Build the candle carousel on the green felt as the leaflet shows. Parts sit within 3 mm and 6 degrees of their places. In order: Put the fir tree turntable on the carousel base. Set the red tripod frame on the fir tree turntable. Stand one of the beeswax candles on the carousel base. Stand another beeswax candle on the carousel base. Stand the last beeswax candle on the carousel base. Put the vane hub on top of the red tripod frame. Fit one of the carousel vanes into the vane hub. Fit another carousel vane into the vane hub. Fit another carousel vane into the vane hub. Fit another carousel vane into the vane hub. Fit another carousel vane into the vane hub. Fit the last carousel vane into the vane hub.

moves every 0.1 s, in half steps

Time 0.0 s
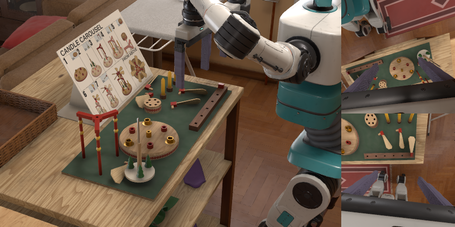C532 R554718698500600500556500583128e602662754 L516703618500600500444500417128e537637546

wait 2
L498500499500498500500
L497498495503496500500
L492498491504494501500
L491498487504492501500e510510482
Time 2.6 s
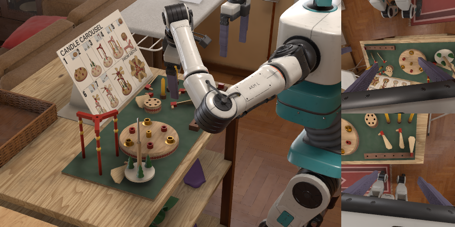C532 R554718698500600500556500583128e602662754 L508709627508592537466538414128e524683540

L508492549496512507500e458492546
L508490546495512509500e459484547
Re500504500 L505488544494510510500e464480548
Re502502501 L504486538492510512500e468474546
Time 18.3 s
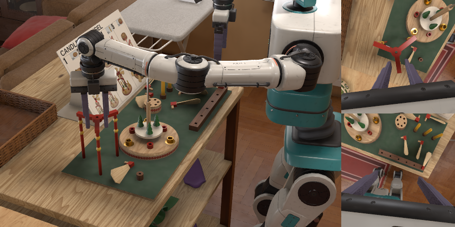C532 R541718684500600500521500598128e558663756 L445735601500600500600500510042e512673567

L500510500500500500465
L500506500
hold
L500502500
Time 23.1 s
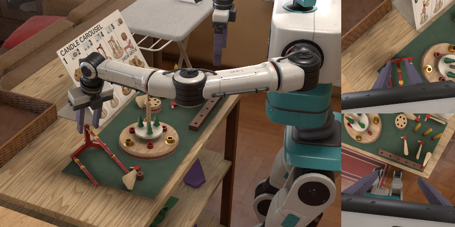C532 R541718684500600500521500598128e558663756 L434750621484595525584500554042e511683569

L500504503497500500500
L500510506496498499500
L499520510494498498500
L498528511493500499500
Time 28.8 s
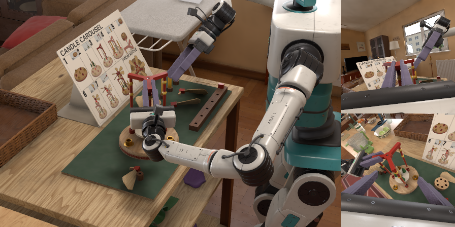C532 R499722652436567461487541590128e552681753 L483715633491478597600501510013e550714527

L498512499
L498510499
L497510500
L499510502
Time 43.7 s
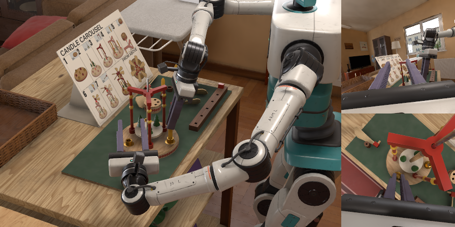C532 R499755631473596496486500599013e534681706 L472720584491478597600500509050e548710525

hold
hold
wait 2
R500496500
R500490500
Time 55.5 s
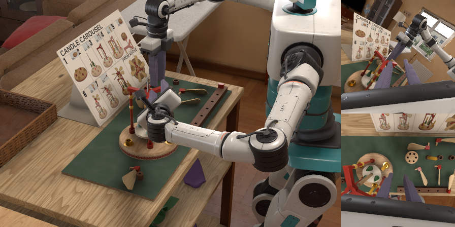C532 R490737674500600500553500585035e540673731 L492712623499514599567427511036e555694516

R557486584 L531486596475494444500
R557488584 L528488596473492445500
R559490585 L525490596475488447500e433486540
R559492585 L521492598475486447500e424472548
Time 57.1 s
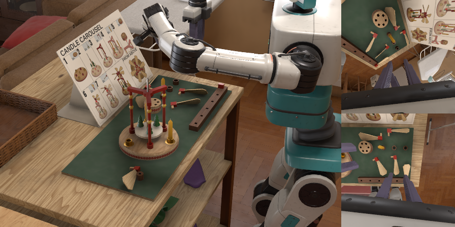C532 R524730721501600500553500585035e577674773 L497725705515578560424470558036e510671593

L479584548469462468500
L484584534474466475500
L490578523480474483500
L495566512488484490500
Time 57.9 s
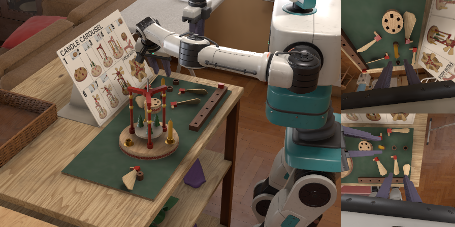C532 R524730721501600500553500585035e577674772 L493751714519587546407500537036e516682618

hold
L500500500
hold
L500500500
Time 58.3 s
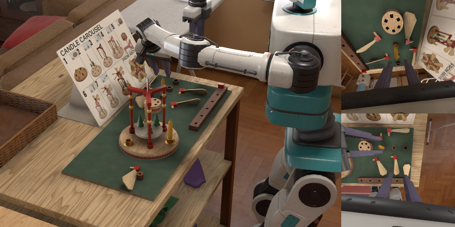C532 R524730721501600500553500585035e577674772 L493751714519587546407500537036e516683618

L501506498
L503512497
L503522497
L501530498
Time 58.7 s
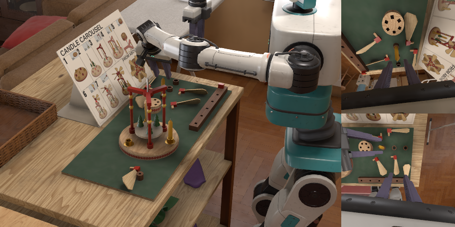C532 R524730721501600500553500585035e577674773 L493754714518587546407500537036e516684617

L501534498
L502532501
L500522500
L500512500500500500472
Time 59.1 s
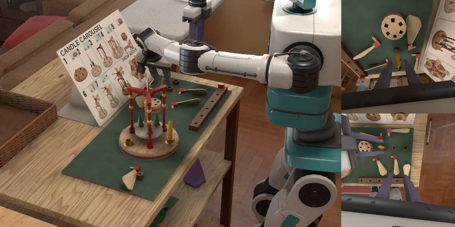C532 R524731721501600500553500585035e577674773 L493760714519587546407500537036e517688618

L500506500
L500504500
L500502500
hold
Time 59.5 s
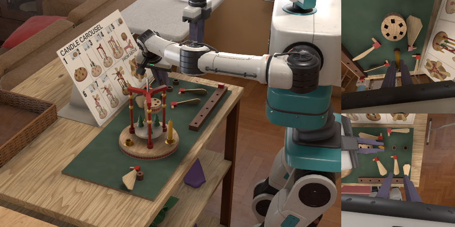C532 R524730721501600500553500585035e577674773 L493761714519587546407500537013e517688618

hold
hold
L500500500500500500495
L500500500500500500504
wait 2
L500496500
L500490500
L500478500
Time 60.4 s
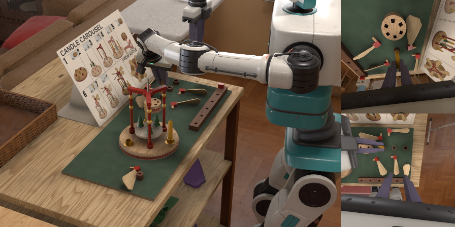C532 R524731721501600500553500585035e577674772 L493760714519587546407500537013e516688618

L498466499
L493452496
L485440490
L470434479
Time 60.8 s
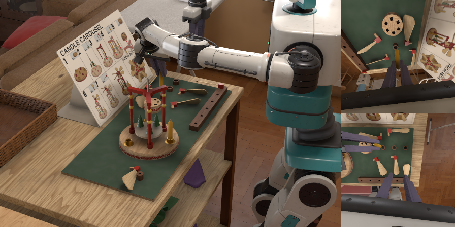C532 R524731721501600500553500585035e577674772 L491749712518587546407500537013e516682616

L454430468
L444432454
L438436444
L436440434
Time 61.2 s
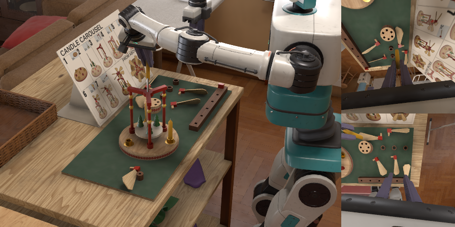C532 R524730721501600500553500585035e577674773 L478734702519587547407500537013e515676613

L440444429
L445448423
L450452417
L457456412
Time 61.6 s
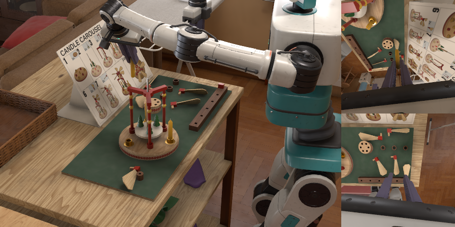C532 R524730721501600500553500585035e577674773 L466723684519586547407500537013e513671608

L465462406
L473470400
L481480396
L490492396
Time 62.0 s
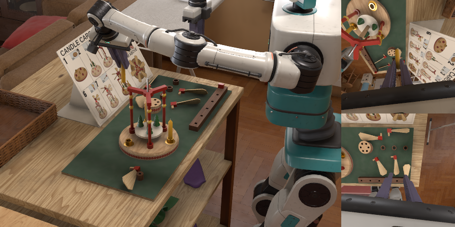C532 R524731721501600499553500585035e577674773 L461717662518587547407500537013e511668592

L498504395
L507524397e507502400
L514542404
L518558418
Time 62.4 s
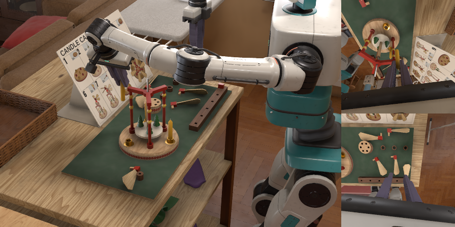C532 R524731721501600499553500585035e577674773 L462723641518587547407499537013e512669570

L518572431
L516580448
L514580465
L510568479
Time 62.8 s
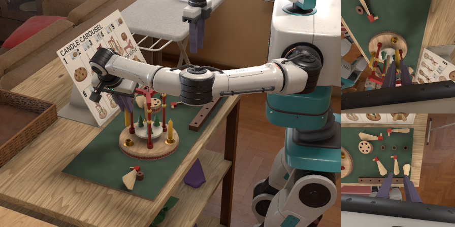C532 R524730721501600499553500585035e577674772 L466740631519587546407500537013e515676557

L505554488
L502542494
L501532498
L500520500
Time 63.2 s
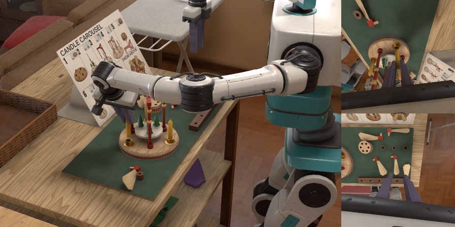C532 R524730721501600500553500585035e577674772 L466749630519587547407500537013e515680556

L500514500
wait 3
L500500500
hold
L500502497
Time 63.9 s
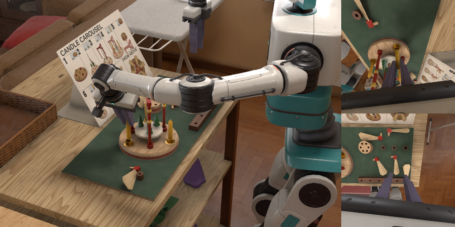C532 R524730721501600500553500585035e577674772 L466750630519587546407500537013e515681556

L500504497
L498506499
L498508499
L500510500
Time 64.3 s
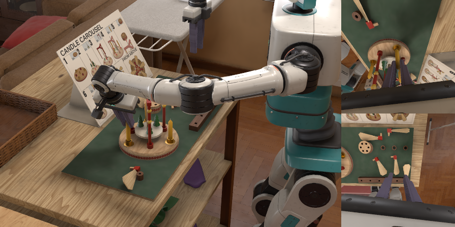C532 R524730721501600500553500585035e577674772 L466751629519587546407500537013e515682556

L500510500
L500510500
L500512500500500500500
L500512500
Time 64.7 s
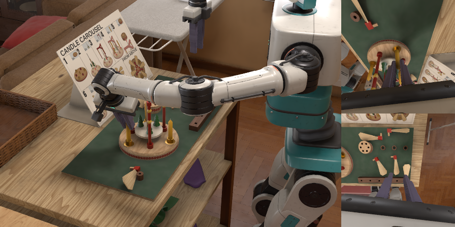C532 R524730721501600500553500585035e577674772 L466753629519586547407500537013e515683556

L500510500
L500508500
L498508499
hold
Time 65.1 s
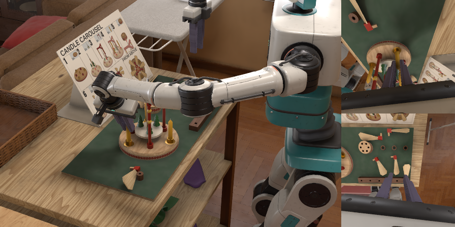C532 R524730721501600500553500585035e577674772 L466755629519586547407500537013e515684556

hold
L500502500500500500521
hold
hold
hold
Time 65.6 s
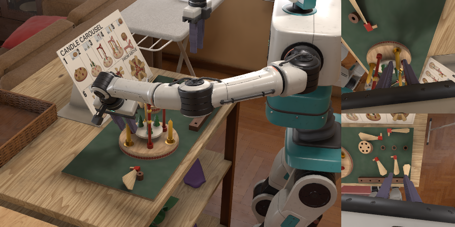C532 R524731721501600500553500585035e577674772 L466756629519586547407500537034e515684557

L500500500
hold
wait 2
R490504494499496502500 L500496500
R476510485499490504540e482498490 L500490500
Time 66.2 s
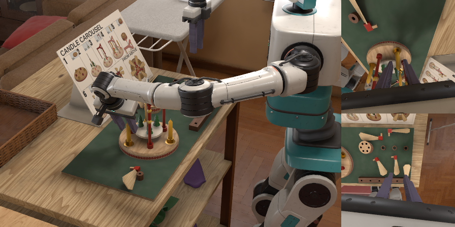C532 R523731721501600499552500585035e576674772 L466755629519586547407500537034e515684556

R460520470499482507540e470496482 L500478500
R445526460499476510540e458502475 L500466497
R433532452501470511540e451514471 L499454489
R428538449501468514535e448518466 L500448476
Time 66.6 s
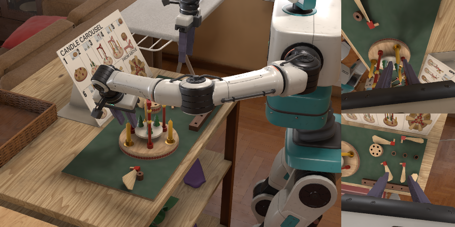C532 R511736713495600499536503593071e568675767 L466748628519586547407500537034e516681555

R427542447503466515500e449516461 L499452449
R428546449503466515500 L502464425
R430548450503468515500 L502480406
R433554452503468515500 L501494398
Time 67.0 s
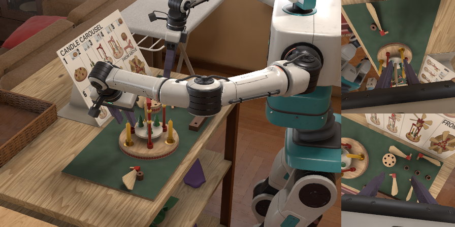C532 R496746701485599498512504599084e557679758 L466740613519586547407500537034e520678546

R439558458503468515500 L501504392
R446560464504470514500 L502510391
R461556474504478511500 L501512392e523498470
R473548482503484508500 L501514392e518502476
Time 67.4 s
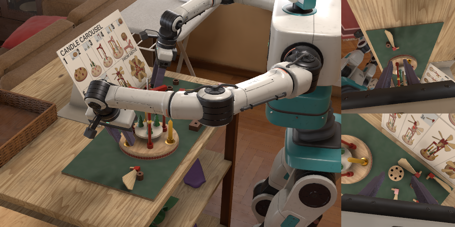C532 R484758693477597496490501600084e551686751 L466742589519586547407500537034e526679538

R487536491502492507500 L501512392e517506480
R495522496 L501514395
R498508499 L500512405
R499502502500500500500 L501510419
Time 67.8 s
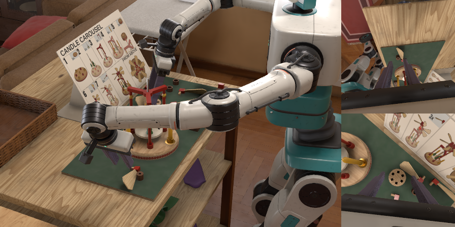C532 R482764692474597496487500599084e550688750 L466745567519586547407500537034e528680535

L501506440
L500502463
R500500500 L500502484
hold
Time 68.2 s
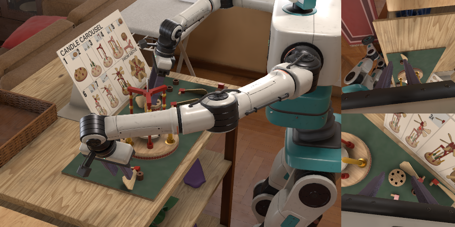C532 R482764692475597496486500599084e550688750 L466745558519586547407500537034e528681535

hold
L498500499
hold
hold
